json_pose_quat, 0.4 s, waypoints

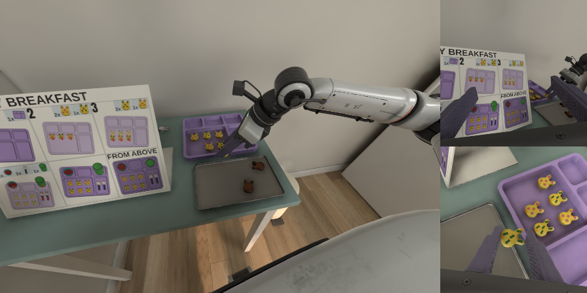R 455 -156 922, 36 39 -85, 73 -68 -1, 43. L 323 298 1104, 71 -70 -6, -64 -69 34, 128. Base. Head -20 45. Camera 146 -28 1263, 67 -24 -71, -34 -94 0
{"right": {"position": [0.455, -0.156, 0.922], "rotation": [0.112, -0.883, -0.382, -0.250], "gripper": 0.043}, "left": {"position": [0.323, 0.298, 1.104], "rotation": [0.366, 0.712, -0.153, 0.579], "gripper": 0.128}, "base": [0.000, 0.000, 0.000], "head": [-0.350, 0.784]}

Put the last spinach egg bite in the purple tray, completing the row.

{"right": {"position": [0.520, -0.099, 0.912], "rotation": [0.141, -0.832, -0.481, -0.239], "gripper": 0.042}, "left": {"rotation": [0.366, 0.712, -0.154, 0.579]}}
